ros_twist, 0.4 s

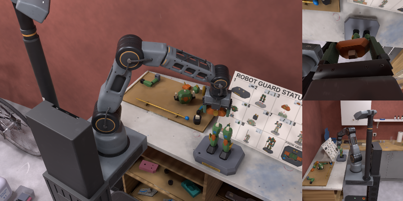R 334 -353 234, 16 4 -99, 27 -96 0, 81. Base. Camera -615 -714 1121, 62 45 -64, 56 -83 -4

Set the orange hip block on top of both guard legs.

twist: {linear: {x: -0.065, y: -0.099, z: 0.001}, angular: {x: 0.00, y: -0.02, z: -0.55}}
gripper: {position: 0.071}
cmd_vel: {linear: {x: 0.000, y: 0.000}, angular: {z: 0.000}}
